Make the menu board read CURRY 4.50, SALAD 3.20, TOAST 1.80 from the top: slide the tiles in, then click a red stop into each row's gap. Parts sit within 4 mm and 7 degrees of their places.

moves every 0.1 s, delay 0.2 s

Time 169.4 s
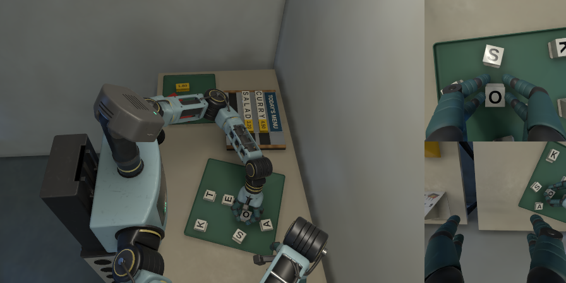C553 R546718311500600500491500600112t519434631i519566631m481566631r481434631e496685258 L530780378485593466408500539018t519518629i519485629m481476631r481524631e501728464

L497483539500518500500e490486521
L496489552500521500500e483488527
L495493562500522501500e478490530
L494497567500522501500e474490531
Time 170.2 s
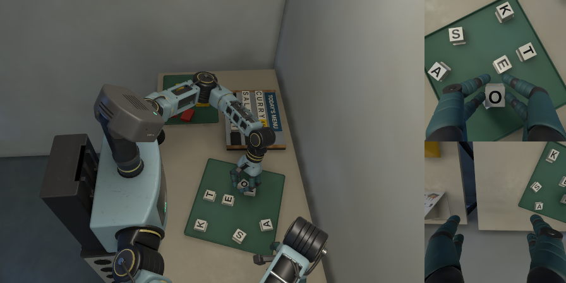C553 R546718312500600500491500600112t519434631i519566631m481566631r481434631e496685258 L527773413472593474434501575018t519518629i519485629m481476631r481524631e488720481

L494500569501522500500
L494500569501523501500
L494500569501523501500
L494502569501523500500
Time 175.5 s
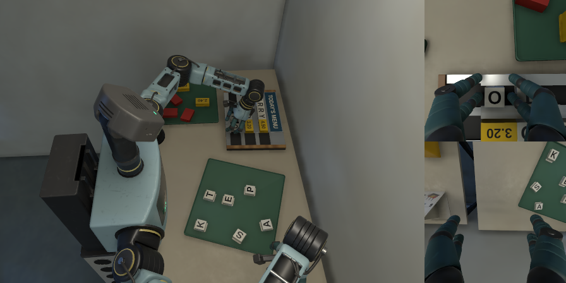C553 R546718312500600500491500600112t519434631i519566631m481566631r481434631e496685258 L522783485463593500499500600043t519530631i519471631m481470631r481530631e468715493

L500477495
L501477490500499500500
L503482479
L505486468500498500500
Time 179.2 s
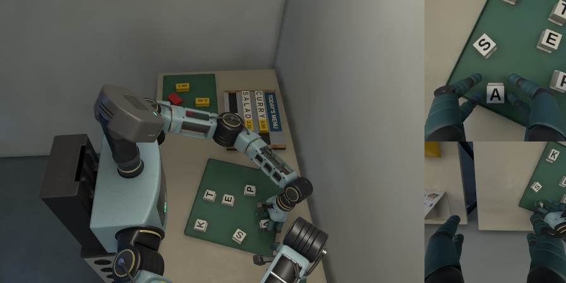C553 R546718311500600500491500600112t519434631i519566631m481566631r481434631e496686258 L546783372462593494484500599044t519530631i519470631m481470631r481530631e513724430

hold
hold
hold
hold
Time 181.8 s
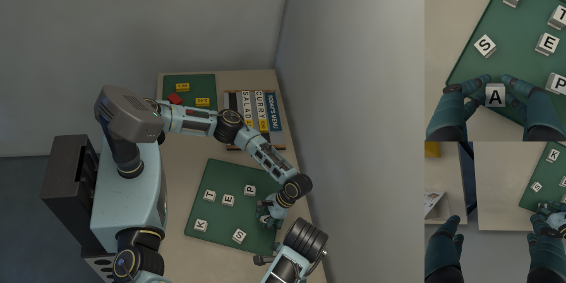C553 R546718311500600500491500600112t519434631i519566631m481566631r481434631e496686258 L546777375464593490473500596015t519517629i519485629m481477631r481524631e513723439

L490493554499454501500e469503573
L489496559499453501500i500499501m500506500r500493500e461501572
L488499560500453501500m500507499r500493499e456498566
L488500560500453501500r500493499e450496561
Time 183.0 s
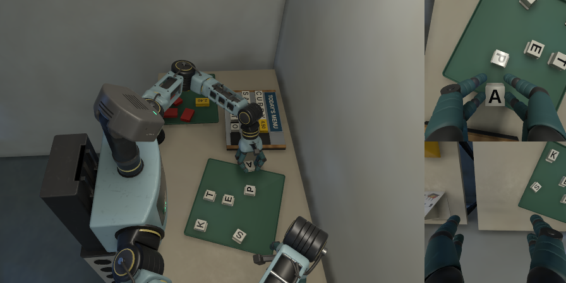C553 R546718312500600500491500600112t519434631i519566631m481566631r481434631e496685258 L537773430512593464405500469027t519521631i519479631m481476632r481524632e465716494

L489499557500454500500m500512496r500488496
L489501556500454500500
L489503555500454500500m500513496
L490506549500454501500r500487496
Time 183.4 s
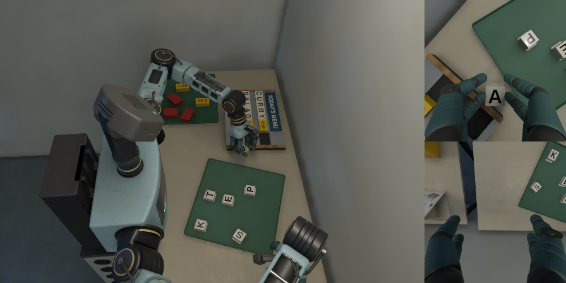C553 R546718312500600500491500600112t519434631i519566631m481566631r481434631e496685258 L533773450529593476435500424027t519521631i519479631m481476632r481524632e448707497

L492508542500455501500
L494510530500463500500m500514496r500486496
L496510521501473500500
L497507511501485500500m500515495r500485495
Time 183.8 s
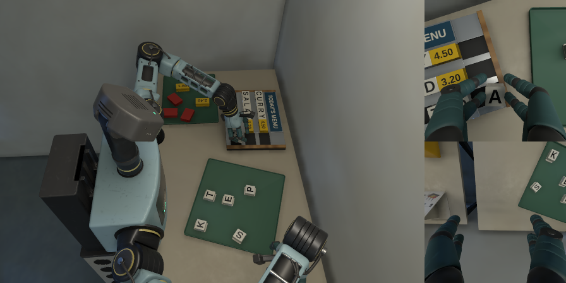C553 R546718312500600500491500600112t519434631i519566631m481566631r481434631e496685258 L530776468537593495489499401027t519521631i519479631m481477632r481524632e441702497

L498503504501493500500
Lr500484495
L499499499m500516495
hold
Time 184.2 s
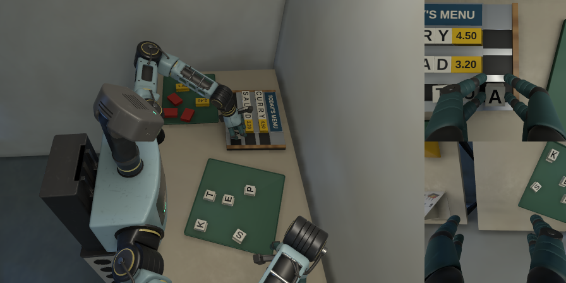C553 R546718312500600500491500600112t519434631i519566631m481566631r481434631e496685258 L530778471538593501502500400027t519521631i519479631m481477631r481523631e441702497

L499499500500500500500m500517495r500483495
L499502500t500503500i500497500m500513495r500487495
L499507499
L499511499i500497500
L499512499
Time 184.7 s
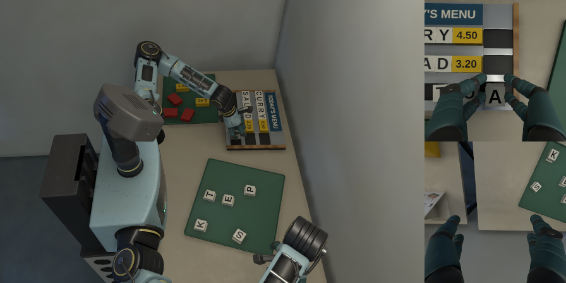C553 R546718312500600500491500600112t519434631i519566631m481566631r481434631e496685258 L530778471538593501502500400029t519523631i519478631m481477631r481523631e441703497

L499510499m500512496
L499508499r500488496
L499505499
hold
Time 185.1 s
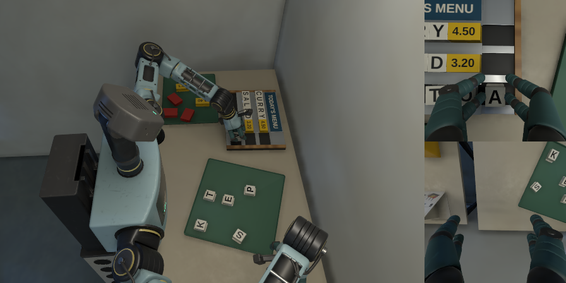C553 R546718312500600500491500600112t519434631i519566631m481566631r481434631e496685258 L530782471538593501502500400033t519524631i519476631m481476631r481523631e442704497

hold
L499500500r500488497
Lm500511497r500489497
hold
L499500501
L499500506
L499499513
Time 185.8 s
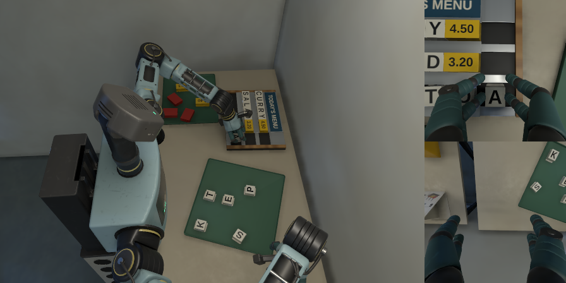C553 R546718312500600500491500600112t519434631i519566631m481566631r481434631e496685258 L530783471538593501502500400033t519524631i519476631m481477631r481524630e443704497

L499500523r500489498
L499500531m500510498
L499500533r500490498
L499499528
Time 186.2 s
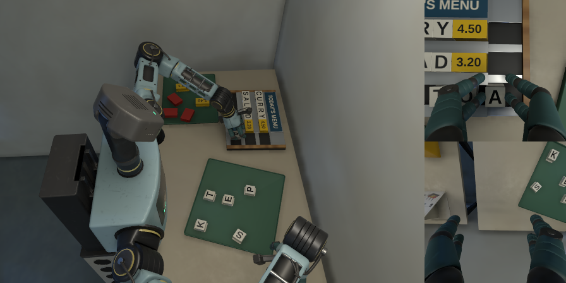C553 R546718312500600500491500600112t519434631i519566631m481566631r481434631e496685258 L529783477537593501502500400033t519524631i519476631m481477631r481524631e441702497

L499500518
L500500509m500509498
hold
hold
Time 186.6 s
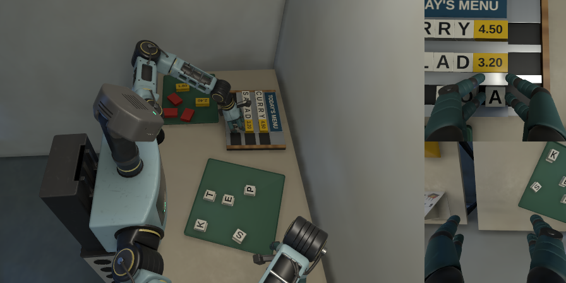C553 R546718312500600500491500600112t519434631i519566631m481566631r481434631e496685258 L529783485537593501502500400033t519524631i519476631m481477631r481524631e439701496

hold
Lt500506500i500494500m500502499r500496499
Lm500501499r500497499
Lm500500499r500499499
Li500498500m500499499r500500499
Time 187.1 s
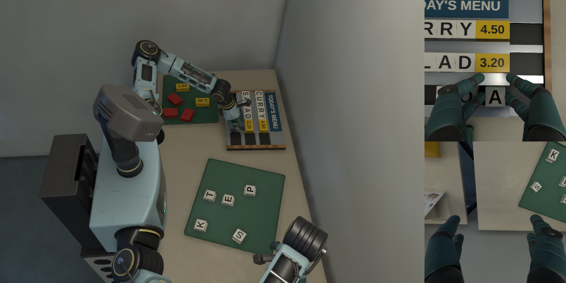C553 R546718312500600500491500600112t519434631i519566631m481566631r481434631e497685258 L529783485537593501502500400042t519529631i519471631m481475631r481524631e439701496

Lr500500499
Lm500498500r500501500
L499493500m500498500r500502500
L499483500m500497501r500503500e493499500
L498476497500503500500m500497501r500504501
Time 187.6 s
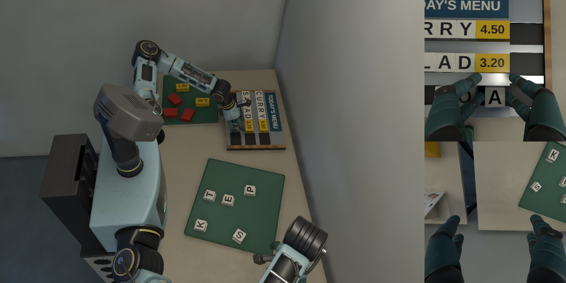C553 R546718312500600500491500600112t519434631i519566631m481566631r481434631e496685258 L529783485537593501502500400044t519530631i519470631m481474630r481526630e439701496

L498477491500507500500m500497501
L497482480500515500500
L498487468500522500500
L497490456500528500500r500501500
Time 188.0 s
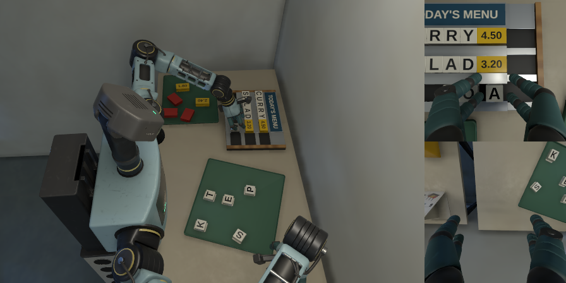C553 R546718312500600500491500600112t519434631i519566631m481566631r481434631e496685258 L529776482537593498495500400044t519530631i519470631m481471631r481529631e437700496

L496494445500530500500
L495497437500531500500
L496498434499531500500
L496499433499532500500
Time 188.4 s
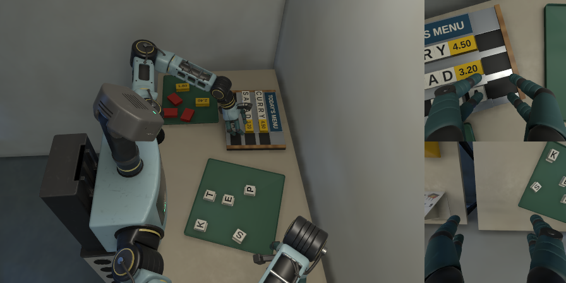C553 R546718312500600500491500600112t519434631i519566631m481566631r481434631e496685258 L528773468535593488466501406044t519530631i519470631m481470631r481530631e439701496

L495499433499532500500
L495500433499532500500
L495499433499531500500
L495500433500531500500
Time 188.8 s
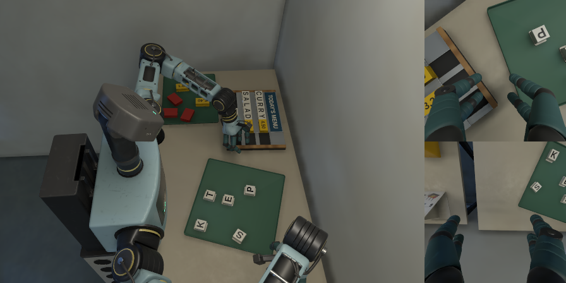C553 R546718312500600500491500600112t519434631i519566631m481566631r481434631e496685258 L527773442527593475431500428044t519530631i519470631m481470631r481530631e449707497

L496499433500531500500
L496499433500531500500e553527483
L496499433499531500500e555525477
L495499432499531500500e556523471
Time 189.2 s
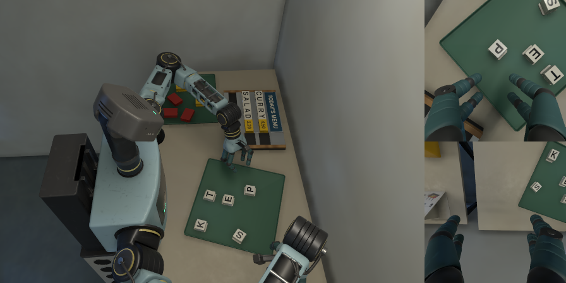C553 R546718312500600500491500600112t519434631i519566631m481566631r481434631e496685258 L526773422517593468411500454044t519530631i519470631m481470631r481530631e465717493

L495499433499531500500e556522464
L495499433499531500500e555519458
L495499433500531500500
L495500433500531499500
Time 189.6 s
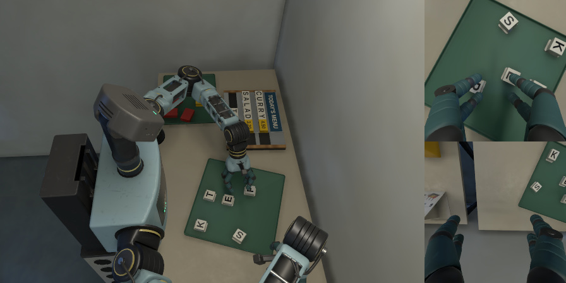C553 R546718312500600500491500600112t519434631i519566631m481566631r481434631e496685258 L525773396502593463400500493044t519530631i519470631m481470631r481530631e485725482

L496502433499531499500
L496504437499531499500
L496506444499530500500
L496507456499527500500
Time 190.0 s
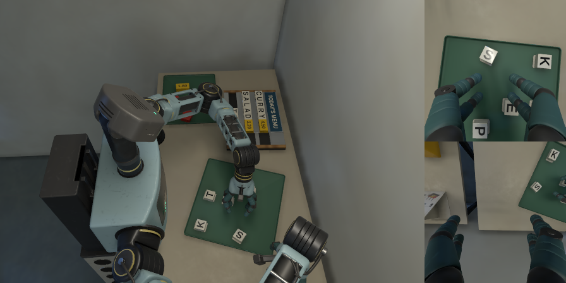C553 R546718311500600500491500600112t519434631i519566631m481566631r481434631e496685258 L524773376490593464403500526044t519530631i519470631m481470631r481530631e501729463

L498508469499521499500
L498507482499514499500
L499504492
hold
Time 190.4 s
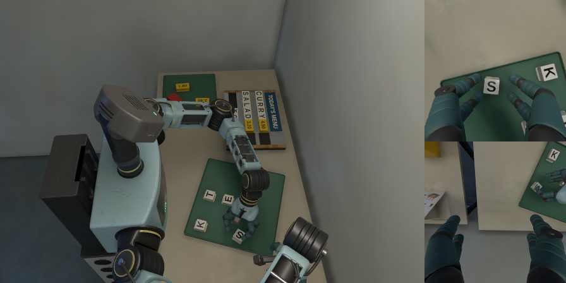C553 R546718311500600500491500600112t519434631i519566631m481566631r481434631e496685258 L523776360479593469417499555044t519530631i519470631m481470631r481530631e507731449

hold
hold
hold
L499507501
L499514501
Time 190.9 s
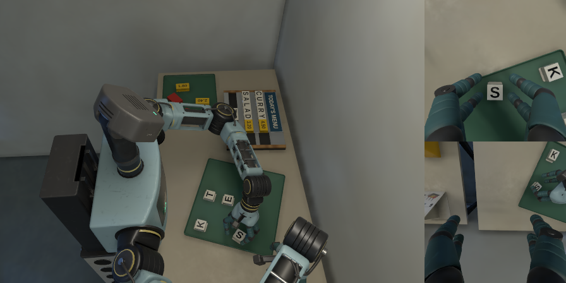C553 R546718311500600500491500600112t519434631i519566631m481566631r481434631e496685258 L523777360479593469418500557044t519530631i519470631m481470631r481530631e508731448

L499520501
L499520501
L499516501
L499511501e500501500
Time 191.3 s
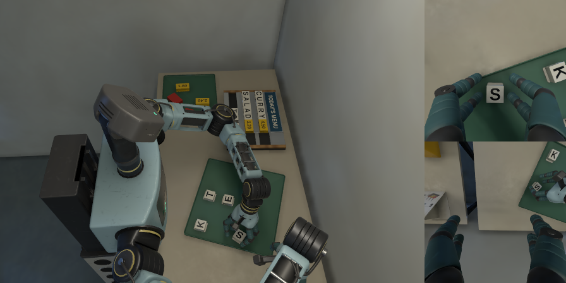C553 R546718311500600500491500600112t519434631i519566631m481566631r481434631e496685258 L523782360478593469418500557044t519530631i519470631m481470631r481530631e507733448

hold
hold
hold
hold
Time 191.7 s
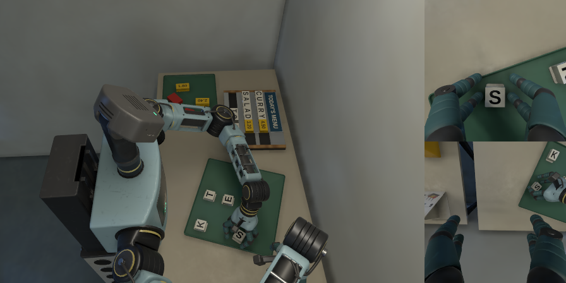C553 R546718311500600500491500600112t519434631i519566631m481566631r481434631e496686258 L523785360479593469418500557044t519530631i519470631m481470631r481530631e507733448

Lt500495500i500505500m500505500r500495500
hold
Lt500495500i500505500m500505500r500495500
Lt500495500i500505500m500505500r500495500
Lt500499500i500502500m500502500r500498500
Lt500497499i500507498m500507498r500493498
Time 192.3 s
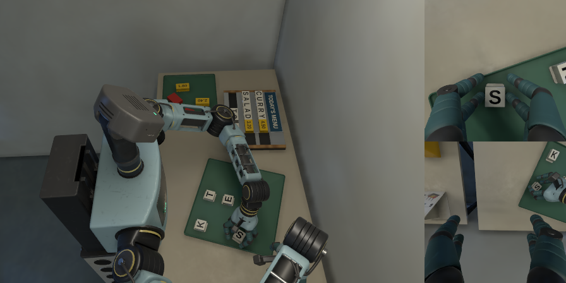C553 R546718311500600500491500600112t519434631i519566631m481566631r481434631e496686258 L523785360479593469418500557031t519523631i519476631m481475631r481525631e507733448

Lt500495498i500509497m500510497r500490497
Lm500510497r500490497
Lt500495499i500507498m500511497r500489497
Li500504499
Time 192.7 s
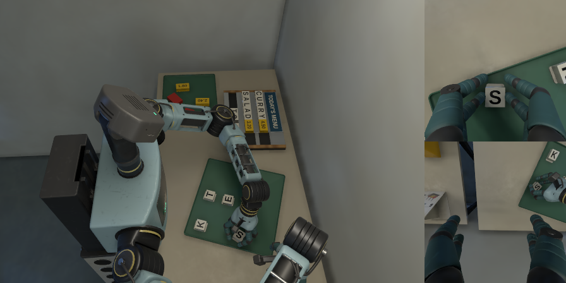C553 R546718311500600500491500600112t519434631i519566631m481566631r481434631e496686258 L523785360479593469418500557020t519519629i519483629m481476631r481524631e507733448

Li500502500
hold
L499494501t500504502i500492503m500503500r500497500
L499484501
L499475504500497500500m500504500r500496500
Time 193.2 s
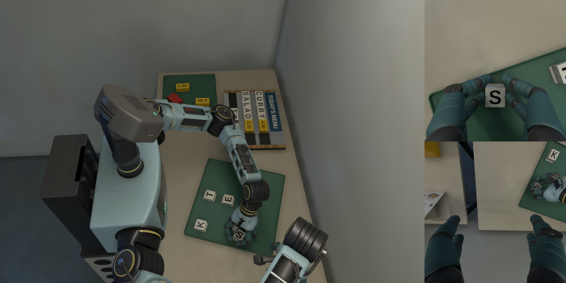C553 R546718311500600500491500600112t519434631i519566631m481566631r481434631e496686258 L523784360479593469418500557019t519519630i519484630m481476631r481524631e507733448

L499473511500492500500m500505500r500494500
L500476521500484500500m500506499
L501481533500476500500r500493499
L501486545500470500500m500507499
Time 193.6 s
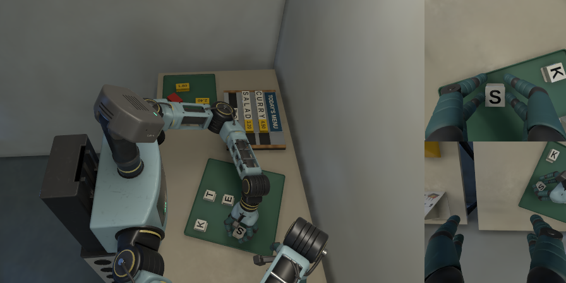C553 R546718311500600500491500600112t519434631i519566631m481566631r481434631e496686258 L523776364483593467412500547025t519521631i519479631m481476632r481524632e506730452

L502491556500467500500m500508498r500492498
L502495562500466501500
L503498565500466501500m500509498r500491498
L503499566500466501500
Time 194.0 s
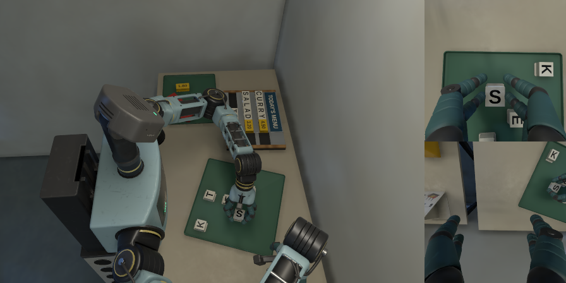C553 R546718311500600500491500600112t519434631i519566631m481566631r481434631e496686258 L524773379495593463401501515026t519521631i519479631m481476632r481524632e496729470

L503500566501467501500m500510498r500490497e450481546
L503500566501467500500
L503500566501466500500m500511497r500489497
L503500565500466500500r500489497
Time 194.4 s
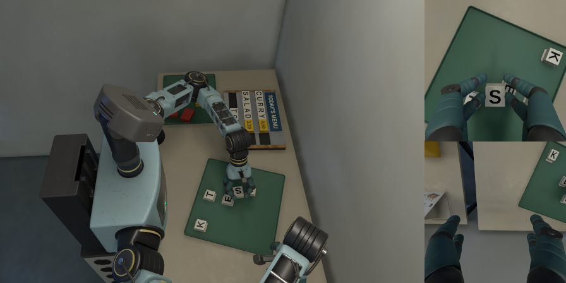C553 R546718312500600500491500600112t519434631i519566631m481566631r481434631e496685258 L526773405511593464404500470026t519521631i519479631m481476632r481523632e479723486

L503500565500466501500m500512497
L502500565500466501500m500512496r500488496
L503500565501466500500m500513496
L503500565501466500500
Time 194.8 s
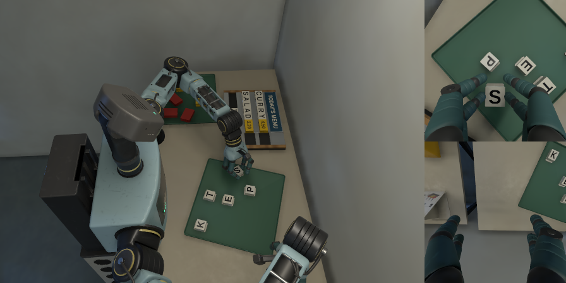C553 R546718312500600500491500600112t519434631i519566631m481566631r481434631e496685258 L527773424523592469421499439026t519521631i519479631m481476632r481523632e460715495

L504499564501467500500m500514496r500487496
L503500564501467500500
L503502564501466500500m500514495r500486495
L503505560501466500500m500515495
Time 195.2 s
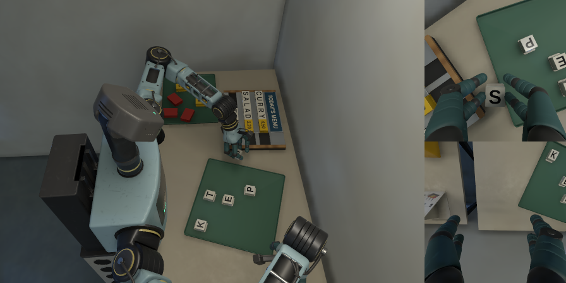C553 R546718312500600500491500600112t519434631i519566631m481566631r481434631e496685258 L528773449534593483455500411026t519521631i519479631m481476632r481523632e447706497

L503507553500466500500r500485495
L502509541501470500500m500516495
L502510529501476500500r500484495
L500508517501484500500
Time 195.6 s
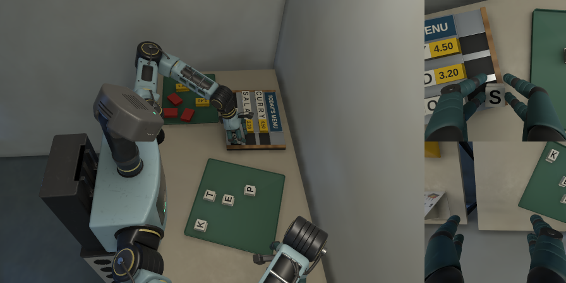C553 R546718312500600500491500600112t519434631i519566631m481566631r481434631e496685258 L530776467537593496492499400026t519521631i519479631m481477631r481524631e441702497

L500505508m500517495
L499501503r500483495
Lm500517494
Lm500518494r500482495
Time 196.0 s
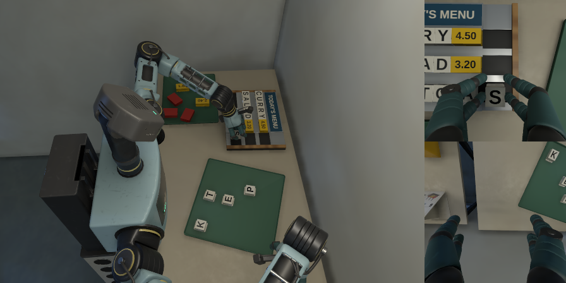C553 R546718312500600500491500600112t519434631i519566631m481566631r481434631e496685258 L530778471538593501502500400026t519521631i519479631m481477631r481523631e441702497

hold
Lr500481494
Lm500519494
Lr500480494
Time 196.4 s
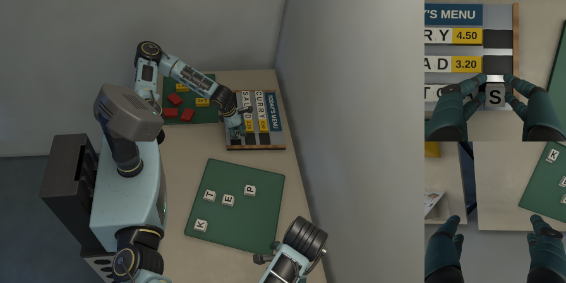C553 R546718312500600500491500600112t519434631i519566631m481566631r481434631e496685258 L530777471538593501502500400026t519521631i519479631m481477631r481523631e441702497

L500499498
Lm500520493
Lr500479493
L499500499m500521493
hold
Lr500478493
Lm500522492r500478492
Lt500504500i500496500m500519493r500481493
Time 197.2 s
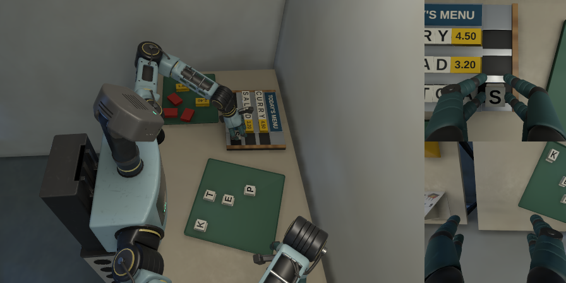C553 R546718312500600500491500600112t519434631i519566631m481566631r481434631e496685258 L530778470538593501502500400026t519521631i519479631m481477631r481523632e441703497

L499504500m500518493
L498510500i500497500
L498512500r500482493
L499511500
L499509499m500518494r500483493
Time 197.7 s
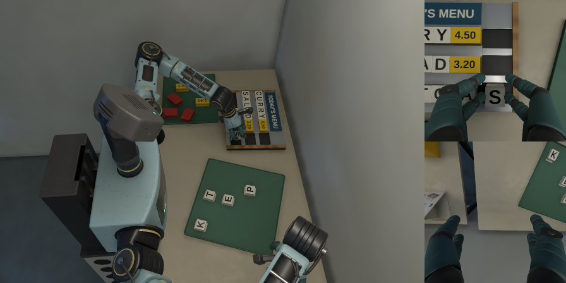C553 R546718312500600500491500600112t519434631i519566631m481566631r481434631e496685258 L530780470537593501502500400033t519524631i519476631m481476631r481523631e442703497

L499507499
Lm500517494
Lr500483494
L499500500
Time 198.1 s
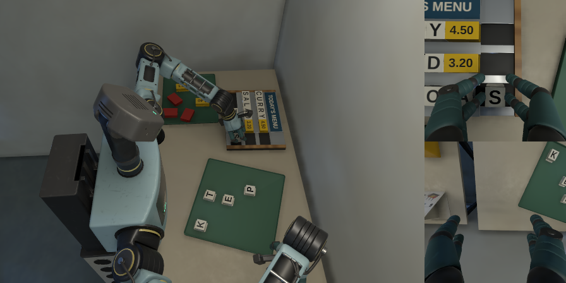C553 R546718312500600500491500600112t519434631i519566631m481566631r481434631e496685258 L530783470537593501502500400033t519525631i519476631m481477631r481523631e443704497

Lm500516494r500484494
hold
Lr500484495
L499500503t500502500i500498500m500514495r500486495
L499499509
L499499518t500501500m500513496r500487496
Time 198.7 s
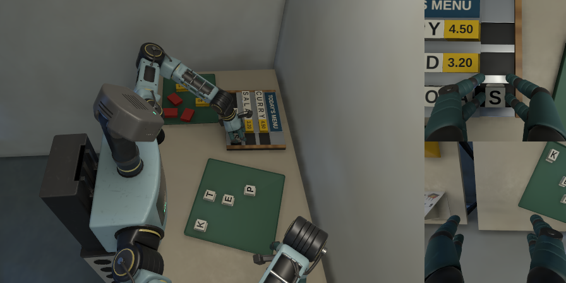C553 R546718312500600500491500600112t519434631i519566631m481566631r481434631e496685258 L530783470538593501502500400033t519525631i519476631m481477630r481523630e443704497

L499499528m500512496
L499500532r500487496
L499499531m500511497r500488497
L499499523
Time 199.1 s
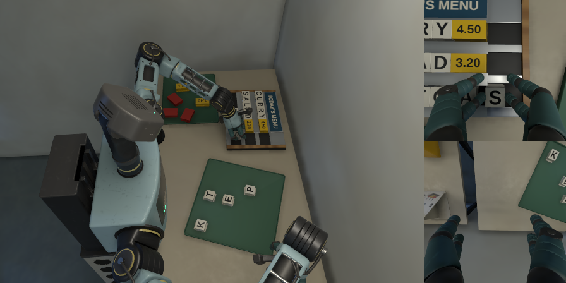C553 R546718312500600500491500600112t519434631i519566631m481566631r481434631e496685258 L530783478538593501502500400036t519526631i519474631m481477630r481524630e441702497

L499499514m500510497r500489497
hold
Lm500510498
Lm500509498r500490498
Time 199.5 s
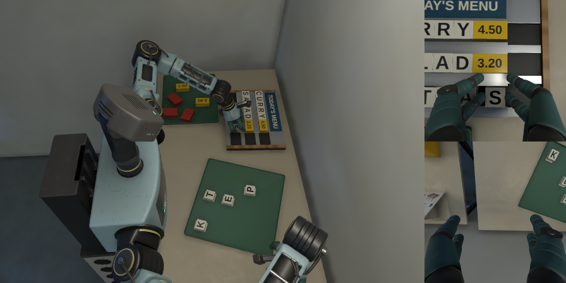C553 R546718312500600500491500600112t519434631i519566631m481566631r481434631e496685258 L530783485538593501502500400036t519526631i519474631m481477630r481524630e440701496

hold
Lt500504500i500496500m500504499r500495499
Lm500503499r500496499
Lm500502499r500497499
Lm500501499r500498499
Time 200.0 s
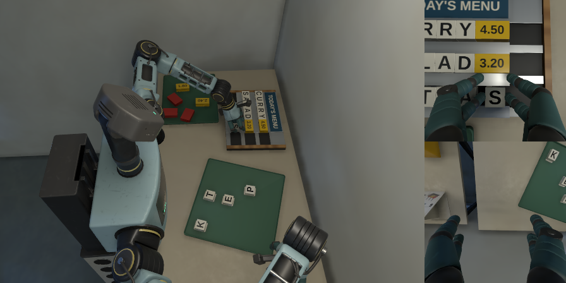C553 R546718312500600500491500600112t519434631i519566631m481566631r481434631e496685258 L530783485537593501502500400040t519528631i519472631m481476631r481524631e440701496

Lm500501499r500499499
Lm500500499r500501500
L499498499m500499500r500501500
L499489499m500498500r500502500
L499479499500501500500m500498501r500503500e492499500
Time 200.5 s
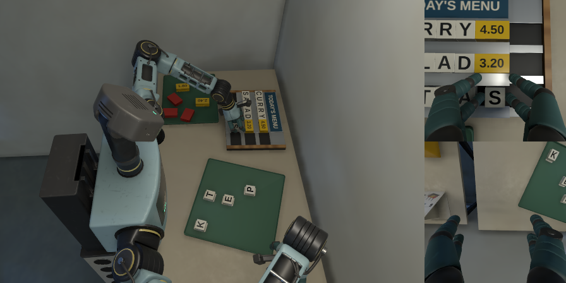C553 R546718312500600500491500600112t519434631i519566631m481566631r481434631e496685258 L530783485537593501502500400044t519530631i519470631m481475630r481525630e440701496

L498475496500508500500m500497501r500504501e490498499
L496478492500516500500m500497501e490498499
L492484485500527500500e493495498
L490488478500536500500m500498500
